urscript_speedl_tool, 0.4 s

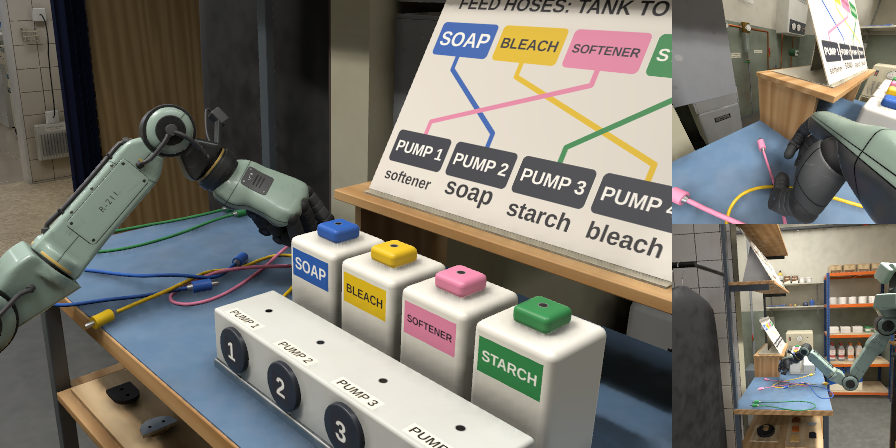R -59 377 1035, 24 85 46, 91 -4 -40, 14, tips 22 33 128, 23 79 130, 8 53 90, -13 48 80. Base. Camera 443, 0 32 95, 100 0 0

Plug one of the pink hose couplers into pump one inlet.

speedl(in_tool([0.072, 0.034, 0.051, -0.45, -0.10, 0.83]), a=5)
rq_move(223)
set_thumb([0.000, 0.000, 0.000])
set_index([0.000, 0.000, 0.000])
set_middle([0.000, 0.000, 0.000])
set_ring([0.000, 0.000, 0.000])
set_base([0.000, 0.000, 0.000])
